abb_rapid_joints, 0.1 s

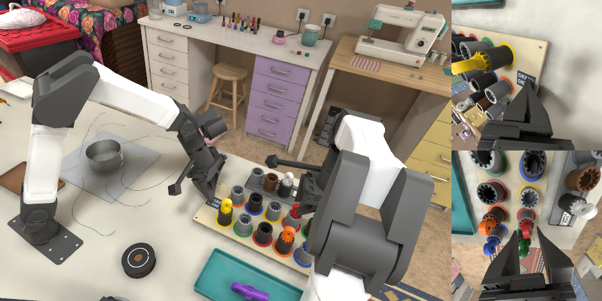R joints 9 21 84 74 90 77, 410 -203 97, 1 0 -100, 93 38 1, 38. L joints 31 24 104 32 65 35, 352 11 27, 5 -52 -85, 3 85 -52, 0. Camera -48 -221 620, 67 34 -66, 51 -86 8
T_ROB_R: MoveAbsJ [8.8,21.5,84.4,73.7,90.0,76.5], vmax, fine, tool0;
T_ROB_R: g_MoveTo 37.9;
T_ROB_L: MoveAbsJ [31.4,23.9,103.8,31.9,65.2,35.3], vmax, fine, tool0;
T_ROB_L: g_MoveTo 0.0;

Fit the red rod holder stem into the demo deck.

T_ROB_R: MoveAbsJ [8.7,21.5,85.8,72.2,90.0,76.5], vmax, fine, tool0;
